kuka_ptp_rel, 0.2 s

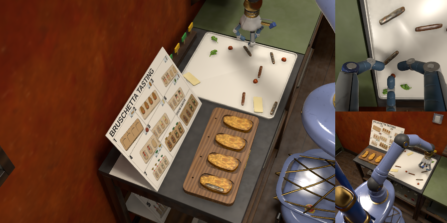R joints 17 40 -9 92 7 49 -89, 526 -207 66, 0 -1 -100, 50 87 -1, 32, tips 0 -24 133, 20 12 133, -21 12 132. Torso joints 505. Base. Camera 186 1116 1309, 31 -54 -78, -90 -43 -7

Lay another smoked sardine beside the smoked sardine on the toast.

PTP_REL {A1 3.57, A2 0.64, A3 4.73, A4 0.37, A5 -3.97, A6 -1.44, A7 -15.52}
GRIP(32.3)
